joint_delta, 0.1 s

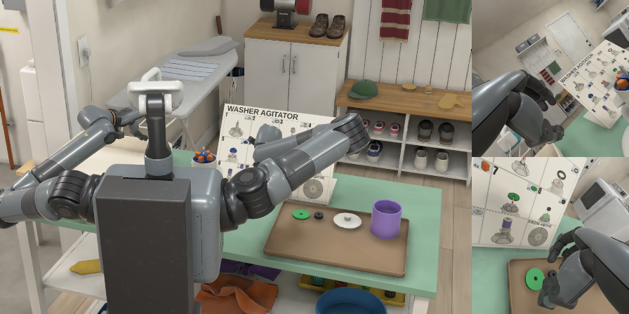R joints 102 80 -118 121 58 -73 120, 575 -313 132, 1 -1 -100, 63 -77 1, 14, tips 18 23 108, 26 65 109, 6 44 75, -13 40 66. L joints 25 59 -14 126 57 -44 16, 605 143 285, 46 -36 -81, -64 50 -58, 36, tips 17 -20 123, 26 -73 124, 6 -73 124, -15 -73 121. Torso joints 611. Base. Camera -1220 -272 1161, 88 7 -46, 8 -100 1

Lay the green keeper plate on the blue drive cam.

R499499500499500501500495t499504500i499495500m500500500r500500500 L501500499499499500500500t500500500i500500500m500500500r500501500 B500500500
